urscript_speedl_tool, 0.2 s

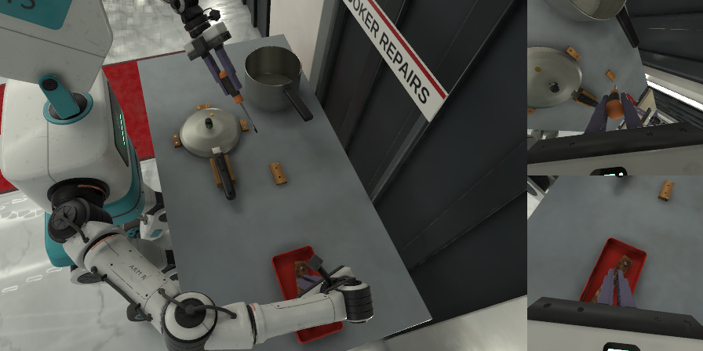R 128 907 221, -23 91 36, 84 0 54, 8. L -72 735 727, 48 69 -54, 77 -62 -10, 29. Base. Camera 971, 2 86 51, 100 -2 0

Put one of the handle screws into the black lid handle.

speedl(in_tool([0.048, 0.000, -0.043, 0.00, 0.00, 0.00]), a=5) # right
rq_move(245) # right
speedl(in_tool([0.000, 0.000, 0.000, 0.00, 0.00, 0.00]), a=5) # left
rq_move(217) # left
set_base([0.000, 0.000, 0.00])
